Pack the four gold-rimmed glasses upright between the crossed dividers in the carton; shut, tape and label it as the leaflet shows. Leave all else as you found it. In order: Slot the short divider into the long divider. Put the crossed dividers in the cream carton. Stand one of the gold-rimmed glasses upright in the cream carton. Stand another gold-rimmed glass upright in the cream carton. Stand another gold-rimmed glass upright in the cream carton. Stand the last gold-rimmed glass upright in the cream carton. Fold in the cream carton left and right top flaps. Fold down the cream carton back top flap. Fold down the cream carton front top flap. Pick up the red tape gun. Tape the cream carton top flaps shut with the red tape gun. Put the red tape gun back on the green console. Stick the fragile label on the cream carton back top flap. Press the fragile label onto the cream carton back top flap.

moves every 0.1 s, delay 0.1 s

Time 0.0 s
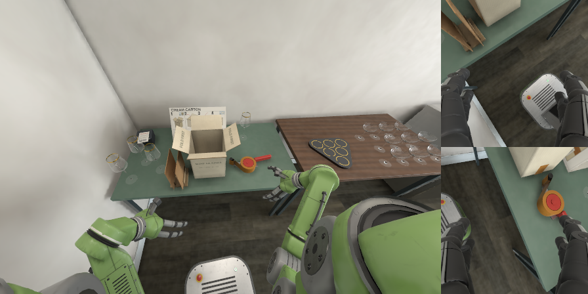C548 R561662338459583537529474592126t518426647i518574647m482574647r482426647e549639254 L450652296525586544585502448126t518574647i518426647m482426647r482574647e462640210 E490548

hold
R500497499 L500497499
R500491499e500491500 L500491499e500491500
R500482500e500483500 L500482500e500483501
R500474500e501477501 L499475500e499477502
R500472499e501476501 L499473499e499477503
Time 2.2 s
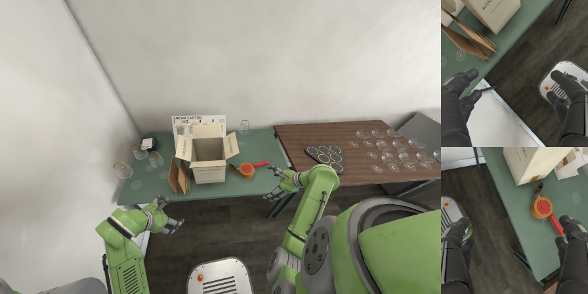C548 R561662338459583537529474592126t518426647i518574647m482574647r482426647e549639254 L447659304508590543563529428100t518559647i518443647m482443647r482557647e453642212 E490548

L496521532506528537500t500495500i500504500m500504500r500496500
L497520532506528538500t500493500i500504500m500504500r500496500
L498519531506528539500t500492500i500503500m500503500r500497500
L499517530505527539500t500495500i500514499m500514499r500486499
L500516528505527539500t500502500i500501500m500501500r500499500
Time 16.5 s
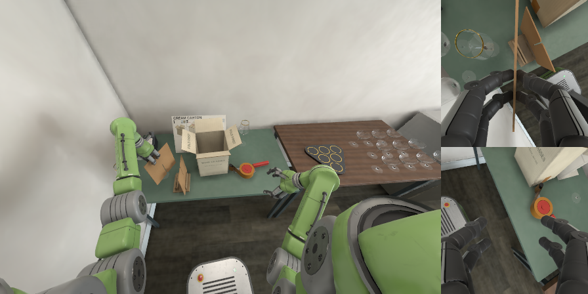C548 R561662337459583537529474592078t518453647i518547647m482547647r482453647e549639253 L410652368511599513584497446000t518507646i518493646m482493646r482507646e430609290 E490548

L506464505501538500500
L524472510500538501500
L537480514501537501500e512482520
Re501500501 L545490516501535501500e517491521
L546497516501531500500
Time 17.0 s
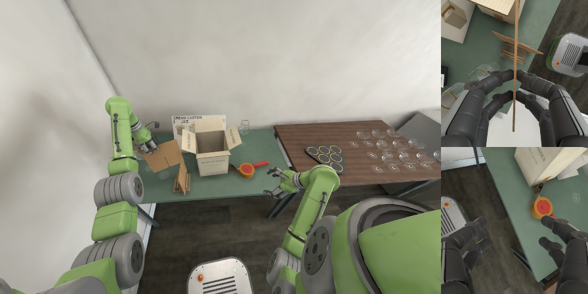C548 R561662337459584537529474592078t518453647i518547647m482547647r482453647e549639253 L422639373516599505533499406000t518507646i518493646m482493646r482507646e432598298 E490548

L535500512501523500500
L519503507500515500500
L507503502500507500500
hold
L500499498
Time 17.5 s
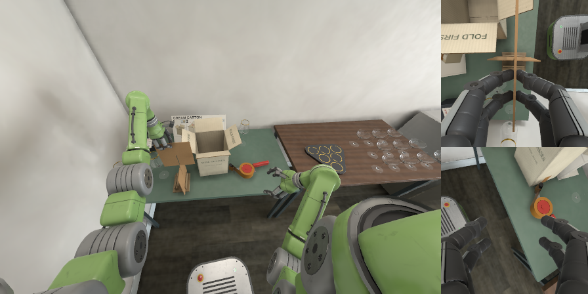C548 R561662337459583537529474592078t518453647i518547647m482547647r482453647e549638253 L432640377517599501509499400000t518507646i518493646m482493646r482507646e436597303 E490548

hold
hold
hold
L500506499
L500512499501501501500
L499518498
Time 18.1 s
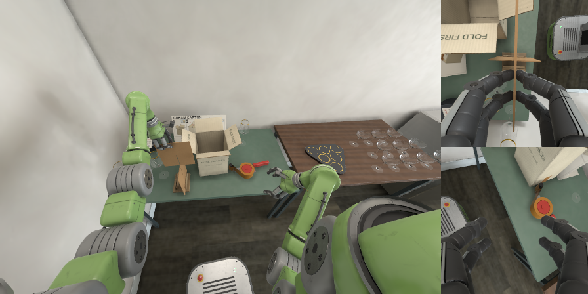C548 R561662337459583537529474592078t518453647i518547647m482547647r482453647e549638253 L432640377517599501510500400000t518507646i518493646m482493646r482507646e436597303 E490548

L500519499
L499523498
L500526499
L500533499
L500537499
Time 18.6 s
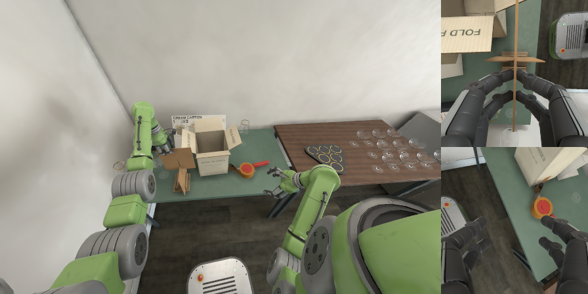C548 R561662337459583537529474592078t518453647i518547647m482547647r482453647e549638253 L432652377516599501509500400000t518507646i518493646m482493646r482507646e437604302 E490548

L500536498
L500531499
L500528499
L500527499
L500528498
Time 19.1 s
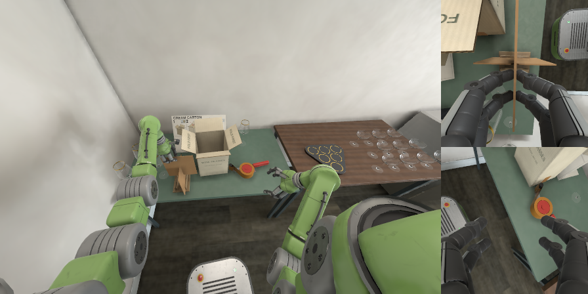C548 R561662337459583537529474592078t518453647i518547647m482547647r482453647e549638253 L432671377516599501509500400000t518507646i518493646m482493646r482507646e437611301 E490548

L500526498
L500521499
L500515499
L500508499
L500503498
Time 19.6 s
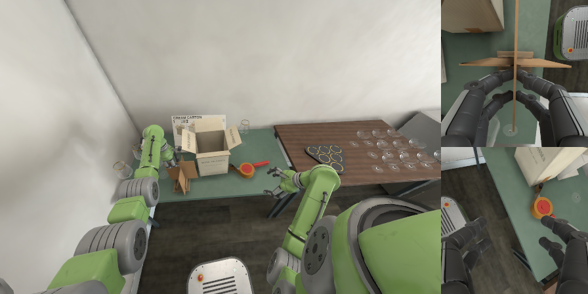C548 R561662337459583537529474592078t518453647i518547647m482547647r482453647e549638253 L432682377516599501509500400000t518507646i518493646m482493646r482507646e437613301 E490548

hold
L500499498
hold
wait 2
L501499498
hold
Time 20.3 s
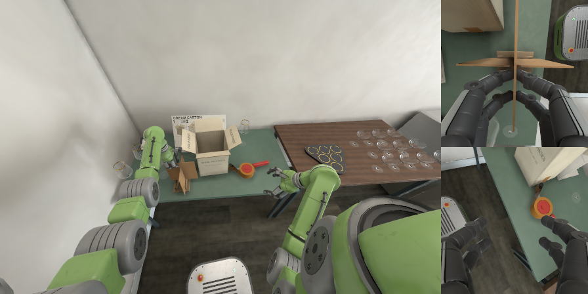C548 R561662337459583537529474592078t518453647i518547647m482547647r482453647e549638253 L432682377516599502509500400000t518507646i518493646m482493646r482507646e437613301 E490548

hold
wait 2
Lt500495498i500508497m500508497r500492497
Lt500499500i500501500m500501500r500499500
Lt500501500i500499500m500499500r500501500
Lt500501500i500498500m500499500r500501500
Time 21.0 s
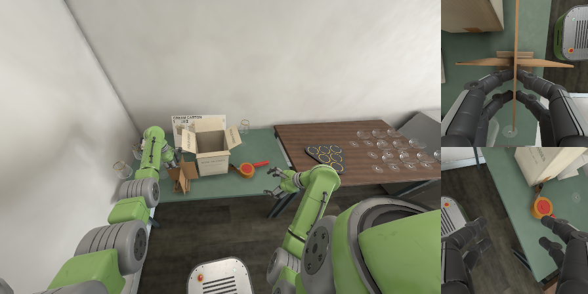C548 R561662337459583537529474592078t518453647i518547647m482547647r482453647e549638253 L433682377516599502509500400000t518508647i518492647m482492647r482508647e437613300 E490548

Lt500502499i500498499m500498499r500502499
Lt500503499i500498499m500498499r500503499
Lt500509500i500492500m500491500r500509500
Lt500512500i500487500m500487500r500513500
Lt500510501i500488501
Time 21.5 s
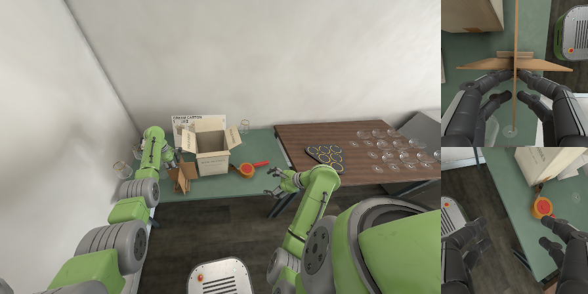C548 R561662337459583537529474592078t518453647i518547647m482547647r482453647e549638253 L433682377516599502509500400012t518515646i518487646m482487646r482514646e437613300 E490548

Lm500493500r500507500
hold
Lt500501500
L500495499
L500489499
L500481499500499500500
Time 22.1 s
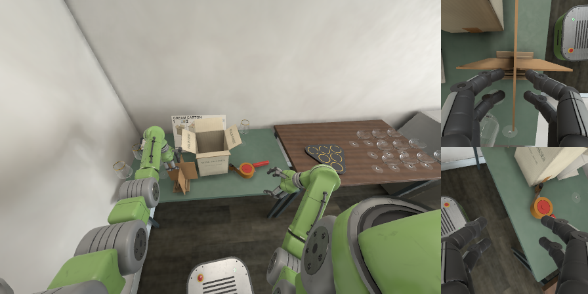C548 R561662337459583537529474592078t518453647i518547647m482547647r482453647e549638253 L432682377516599502509500400029t518523647i518477647m482478646r482523646e437613300 E490548

L500476498500497500500
L501476497500490501500
L503481495500481501500e504506492
L505485494501473501500e506511488
L507489492501468501500e507515485
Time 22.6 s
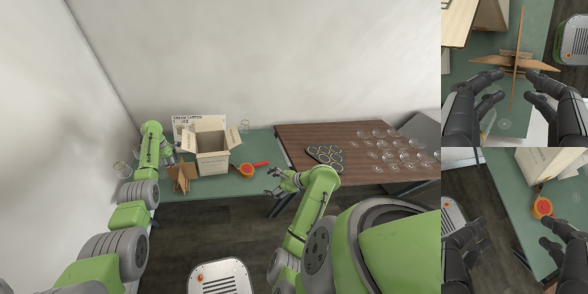C548 R561662337459584537529474592078t518453647i518547647m482547647r482453647e549638253 L433672377515599504523501403030t518523647i518477647m482478646r482523646e438614298 E490548

L508492490501466501500
L508495489502465500500
L508498489503464499500
L508501489503464498500
L506504490503464498500
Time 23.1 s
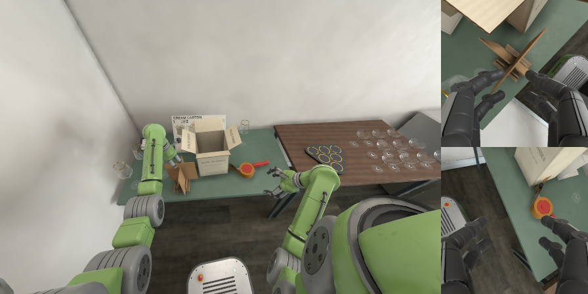C548 R561662337459583537529474592078t518453647i518547647m482547647r482453647e549639253 L437669372507598516578504437030t518523647i518477647m482478646r482523646e443623287 E490548

L505506491504464498500
L504511491504465497500
L504516492505466496500
L503523493505471496500
L502530496504479497500
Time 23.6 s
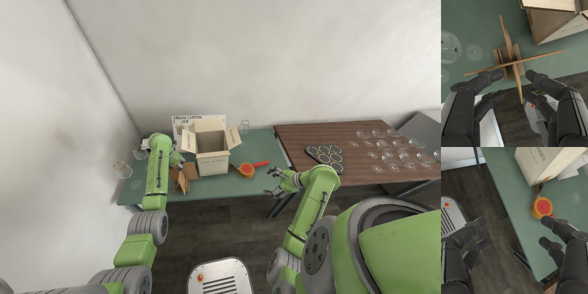C548 R561662337459583537529474592078t518453647i518547647m482547647r482453647e549639253 L439673369500597524599502488030t518523647i518477647m482478646r482523646e446628279 E490548

L500532498502488499500
L499532498
L500526499501499500500
L500520499
L500512499
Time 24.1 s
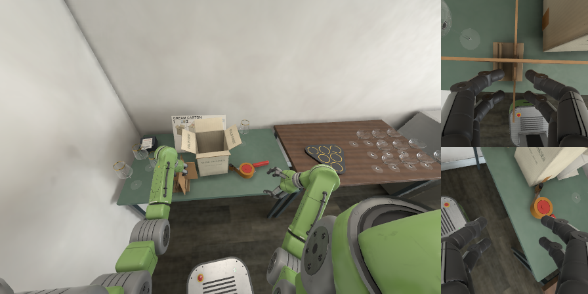C548 R561662337459583537529474592078t518453647i518547647m482547647r482453647e549639253 L439688368497596527600500510030t518523647i518477647m482478646r482523646e447633274 E490548

L500505498
L500501499500500500500
hold
hold
Lt500495500i500505500m500504500r500496500
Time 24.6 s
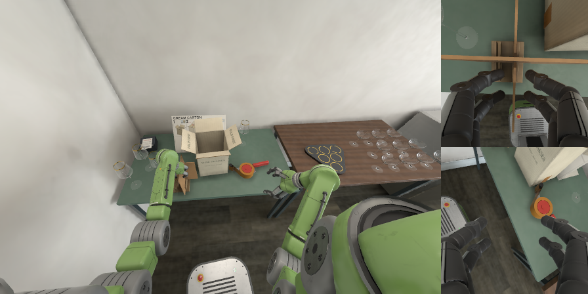C548 R561662337459583537529474592078t518453647i518547647m482547647r482453647e549639254 L439692368497596527600500510030t518523647i518477647m482478646r482523646e447634274 E490548

hold
Lt500495500i500506500m500504500r500496500
Lt500495500i500506500m500504500r500496500
Lt500495500i500506500m500504500r500496500
Lt500495500i500506500m500504500r500496500
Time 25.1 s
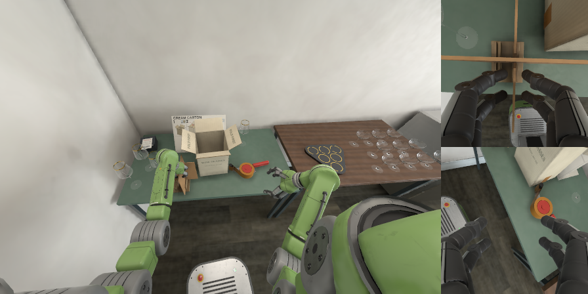C548 R561662337459583537529474592078t518453647i518547647m482547647r482453647e549639253 L439692368497596527600500510018t518517647i518483647m482482646r482519646e447634274 E490548

Lt500495500i500506500m500504500r500496500
Lt500495500i500506499m500504500r500496500
Lt500495500i500506499m500504500r500496500
Lt500495500i500505500m500504500r500496500
Lt500499500i500500501m500504500r500496500
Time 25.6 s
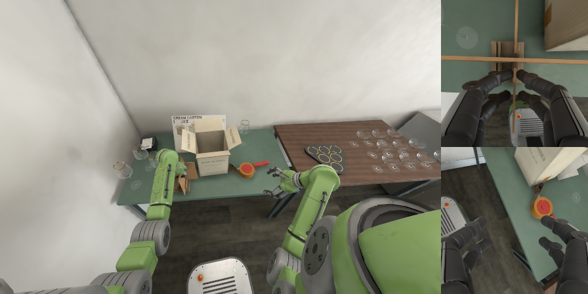C548 R561662337459583537529474592078t518453647i518547647m482547647r482453647e549639253 L439692368497596527600500510001t518509647i518491646m482488646r482513646e447634274 E490548

Lm500504500r500496500
Lt500501499i500500499m500505500r500496500
Lm500505500r500496500
Lt500498499i500504498m500501499r500499499
Lt500492497i500511496m500508496r500492496
Lt500488495i500518492m500515492r500485492
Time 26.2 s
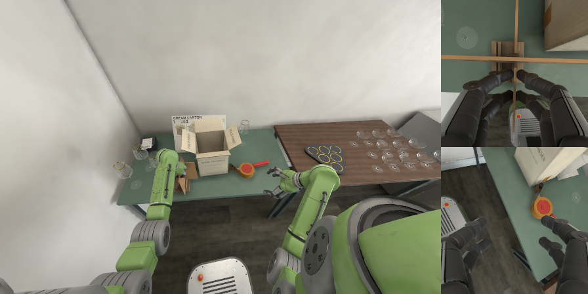C548 R561662337459583537529474592078t518453647i518547647m482547647r482453647e549639253 L439692368497596527600500510001t518509646i518492647m482492647r482509647e447634274 E490548

Lt500486494i500521490m500519490r500481491
R500497501 L499495499i500520490
R500494506499501501500 L499489498r500482491
R501488515497503503500 L500482499
R502480525495506505500 L500476499t500487493e500498502
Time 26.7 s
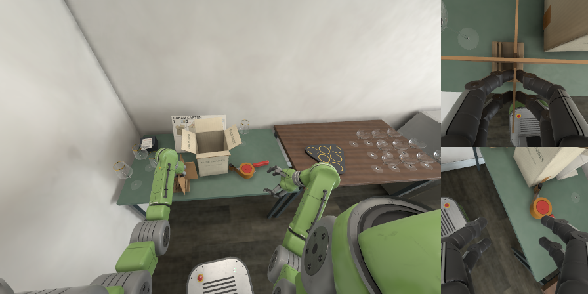C548 R561660340458583536532476592078t518453647i518547647m482547647r482453647e551637257 L439688368497596527600500510000t518507646i518494646m482494646r482507646e447633274 E490548

R503473535493507507500 L500471499e500498505
R504468542492508508500e514487526 L500469499500501500500e499495505
R504467543492509508500e522474548 L497463500500502500500e500496503
R504468539491508507500 L493453500500503500500
R503474530493506506500 L489444500500504500500
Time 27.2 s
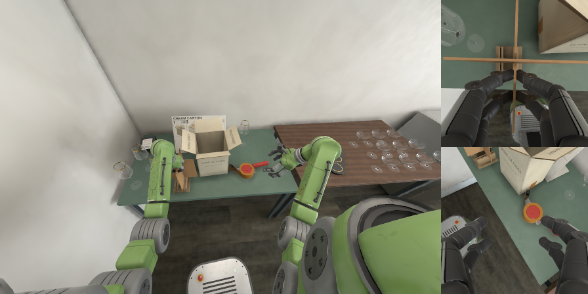C548 R563646360452582530546495589078t518453647i518547647m482547647r482453647e561626278 L438671368498596528600500507000t518507646i518494646m482494646r482507646e446632276 E490548

R501482519496505504500 L486438501500504499500
R500490509 L483437501500503499500
L483437500500503500500
R500498499 L484437500500505500500
L487436500500506500500
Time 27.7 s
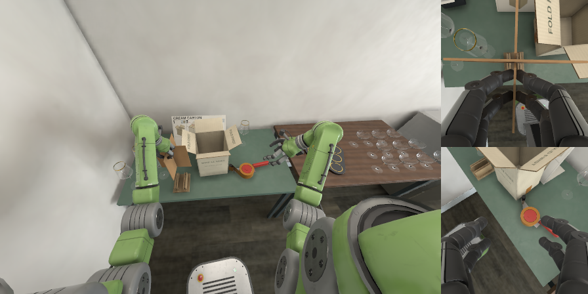C548 R563641366450582529550500587078t518453647i518547647m482547647r482453647e564621284 L432643369500596529600500501000t518507646i518494646m482494646r482507646e443621283 E490548

L492436500500510500500
L501437499500514500500
L515444498500520500500
L532454497500527500500
L546469498500532500500
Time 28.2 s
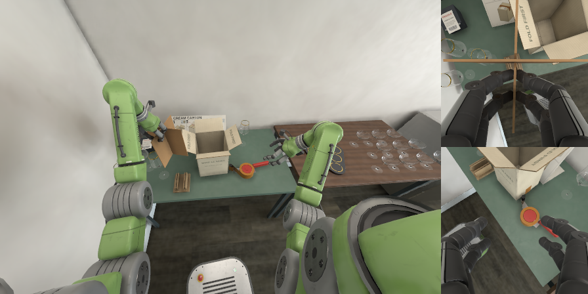C548 R563641366450582529550500587078t518453647i518547647m482547647r482453647e564621284 L433613369507596528597500476000t518507646i518494646m482494646r482507646e440599289 E490548

L555481500500535500500i500521489m500517491r500483492
L556490504500534500500
L551493509500532500500
L540494511500525499500
L526494509500517499500
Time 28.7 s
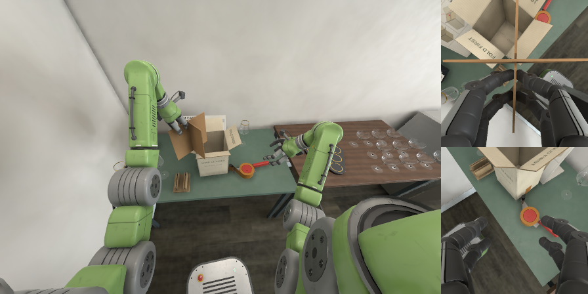C548 R563641366450582529550500587078t518453647i518547647m482547647r482453647e564621284 L460605372520596519568500426000t518507646i518494646m482494646r482507646e447587294 E490548

L512496505500509499500
L503498501501504499500
hold
hold
hold
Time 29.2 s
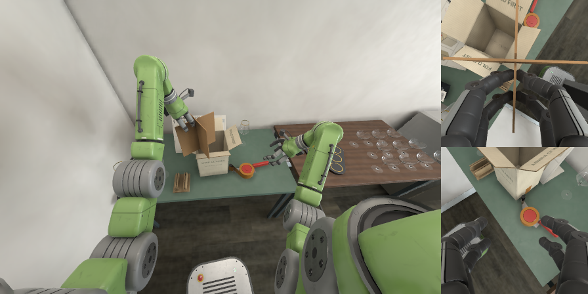C548 R563641366450582529550500587078t518453647i518547647m482547647r482453647e564621284 L465604374524596517558500419000t518507646i518494646m482494646r482507646e450584298 E490548

hold
hold
hold
L498499498
hold
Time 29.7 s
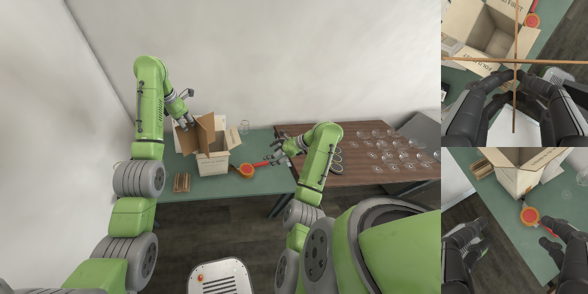C548 R563641366450582529550500587078t518453647i518547647m482547647r482453647e564621284 L465604374524596517559500419000t518507646i518494646m482494646r482507646e450584297 E490548

hold
hold
R499499499 Lt500486493i500521488m500516492r500484492
hold
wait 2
B501500500
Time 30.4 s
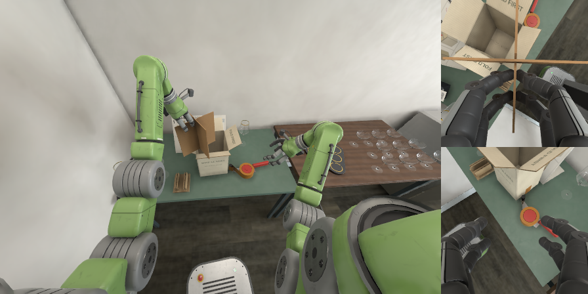C548 R563641366450582529550500587078t518453647i518547647m482547647r482453647e564621284 L465604374524596517559500419000t518507646i518494646m482494646r482507646e450584298 E490548

B502500499
hold
B502500499
B503500499
B504499499
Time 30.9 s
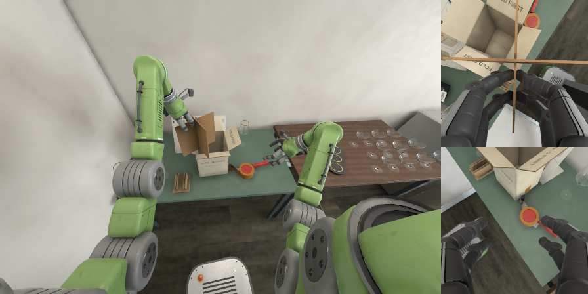C548 R563641366450582529550500587078t518453647i518547647m482547647r482453647e564621284 L465604374524596517559500419000t518507646i518494646m482494646r482507646e450584297 E490548

B503499499
B503500499
B504500499
B505500499
B505499499
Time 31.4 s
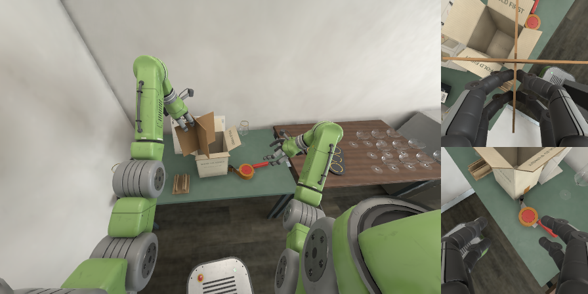C548 R563641366450582529550500587078t518453647i518547647m482547647r482453647e563621284 L465604374524596517559500419000t518507646i518494646m482494646r482507646e450584298 E490548

B505500498
B505499498
B505500498
B505499498
B505500498
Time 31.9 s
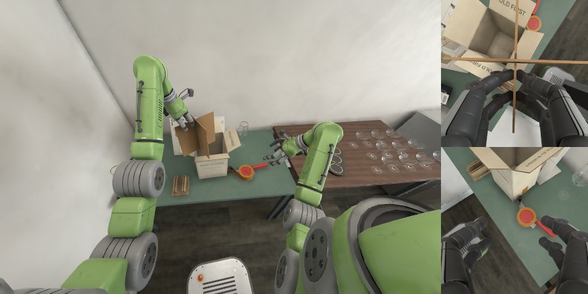C548 R563641366450582529550500587078t518453647i518547647m482547647r482453647e564621284 L465604374524596517559500419000t518507646i518494646m482494646r482507646e450584298 E490548

B506499498
B506500498
B506499498
B505500498
B506499498
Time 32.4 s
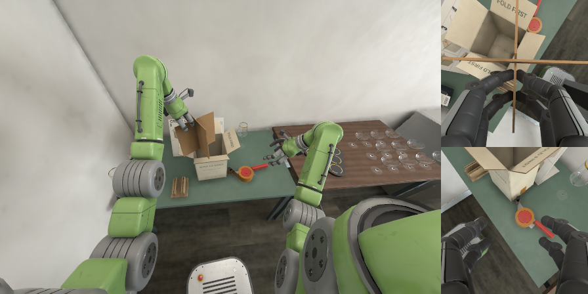C548 R563641366450582529550500587078t518453647i518547647m482547647r482453647e564621284 L465604374524596517559500419000t518507646i518494646m482494646r482507646e450584298 E490548

Lt500485492i500522488m500515493r500484493 B506500498
B506499498
B505500498
B505499498
B505500499
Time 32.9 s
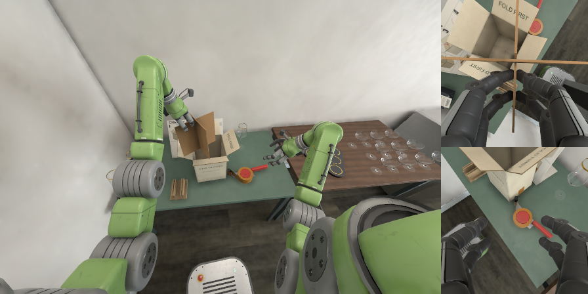C548 R563641366450582529550500587078t518453647i518547647m482547647r482453647e564621284 L465604374524596517559500419000t518507646i518494646m482493646r482507646e450584298 E490548

B505499499
B505500498
B505499498
B505500499
B504500499
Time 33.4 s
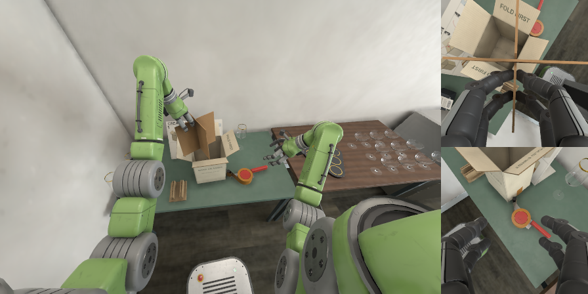C548 R563641366450582529550500587078t518453647i518547647m482547647r482453647e564621284 L465604374524596517559500419000t518507646i518494646m482493646r482507646e450584298 E490548

B503500499
B503499499
B503499499
B503500499
hold
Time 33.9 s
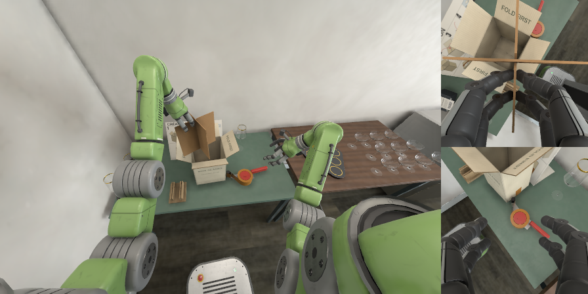C548 R563641366450582529550500587078t518453647i518547647m482547647r482453647e564621284 L465604374524596517559500419000t518507646i518494646m482493646r482507646e450584298 E490548

B502500499
L498499498500500500500
B502500499
hold
hold
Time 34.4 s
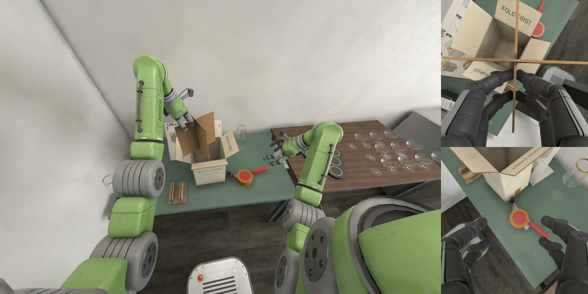C548 R563641366450582529550500587078t518453647i518547647m482547647r482453647e564621284 L465604374523596517559500419000t518507646i518494646m482493646r482507646e450584298 E490548

hold
hold
B501500500
hold
B502500499
B502499499
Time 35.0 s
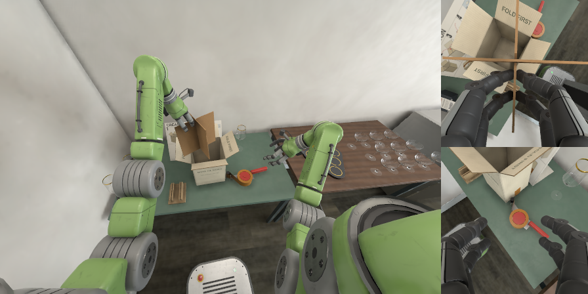C548 R563641366450582529550500587078t518453647i518547647m482547647r482453647e564621284 L465604374523596517559500419000t518507646i518494646m482493646r482507646e450584298 E490548

B503499499
B503500499
B504500499
B504500499
B504499499
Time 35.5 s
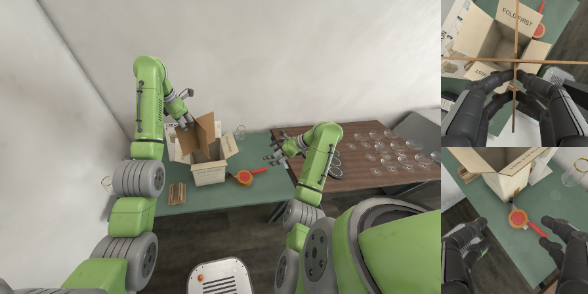C548 R563641366450582529550500587078t518453647i518547647m482547647r482453647e563621284 L465604374523596517559500419000t518507646i518494646m482493646r482507646e450584298 E490548

B504500498
B505500498
B505500498
B505499499
B505499498
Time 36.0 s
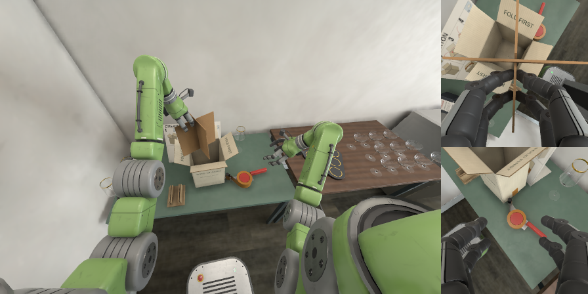C548 R563641366450582529550500587078t518453647i518547647m482547647r482453647e564621284 L465604374523596517559500419000t518507646i518494646m482493646r482507646e450584298 E490548

Li500523487m500515494r500485493 B506499498
B506500498
B506500499
B505499498
B506499498
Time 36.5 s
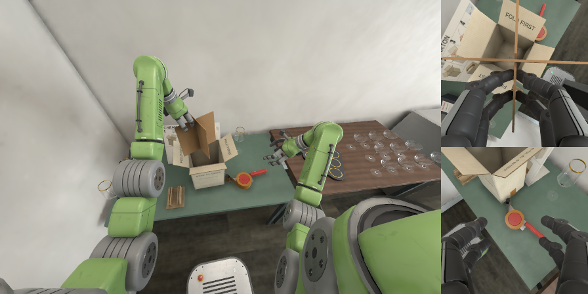C548 R563641366450582529550500587078t518453647i518547647m482547647r482453647e563621284 L465604374523596517559500419000t518507646i518494646m482493647r482507646e450584298 E490548

B506499498
B506500498
B505500498
B505500498
B506499498
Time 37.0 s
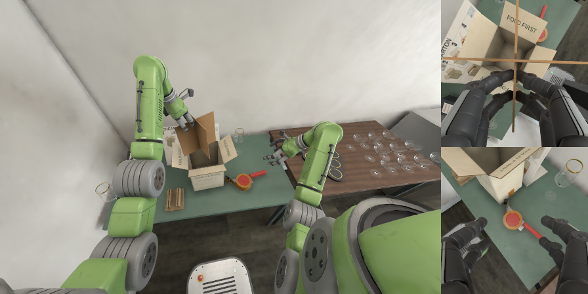C548 R563641366450582529550500587078t518453647i518547647m482547647r482453647e563621284 L465604374523596517559500419000t518507646i518494646m482493647r482507646e450584297 E490548

B506499498
B505500498
B504500499
B505500499
B505499499
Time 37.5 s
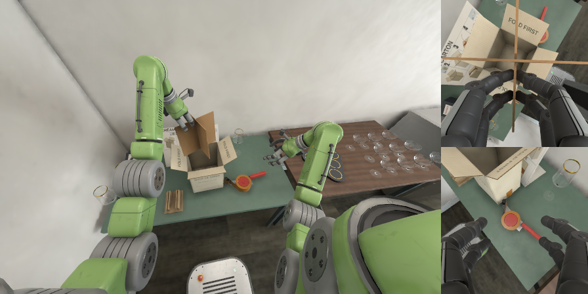C548 R563641366450582529550500587078t518453647i518547647m482547647r482453647e564621284 L465604374523596517559500419000t518507646i518494646m482493647r482507646e450584298 E490548

B504499498
B503499498
L500499498 B503500499
B504500499
hold
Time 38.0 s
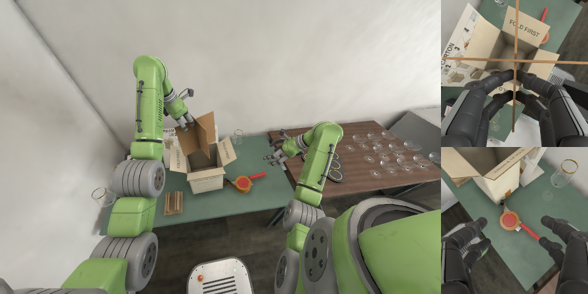C548 R563641366450582529550500587078t518453647i518547647m482547647r482453647e563621284 L465604374523596517559500419000t518507646i518494646m482493647r482507646e450584298 E490548

B502500499
B502500499
hold
hold
B501500500
